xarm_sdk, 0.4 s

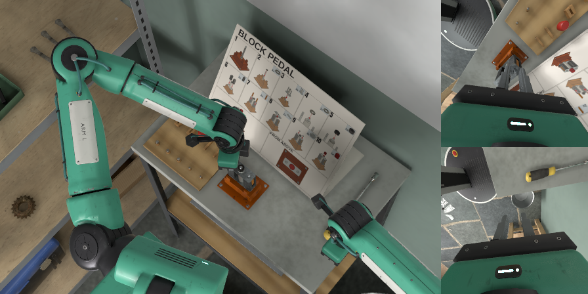R 425 -144 203, -1 1 -100, 100 0 -1, 29. L 455 212 132, 0 0 -100, 85 53 0, 20. Base. Camera -24 -319 1857, 26 31 -91, 65 -75 -7
right.set_servo_cartesian([425.5, -144.4, 202.8, -179.3, -0.5, 90.1])
right.set_gripper_position(222)
left.set_servo_cartesian([454.9, 212.3, 132.2, -179.7, 0.0, 122.1])
left.set_gripper_position(157)
base.move(0.0, 0.0, 0.0)

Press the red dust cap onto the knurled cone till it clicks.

right.set_servo_cartesian([425.5, -144.6, 202.9, -179.3, -0.5, 90.1])
left.set_servo_cartesian([455.0, 212.6, 137.5, -179.7, 0.1, 122.2])
left.set_gripper_position(196)
base.move(0.2, 0.1, 0.0)
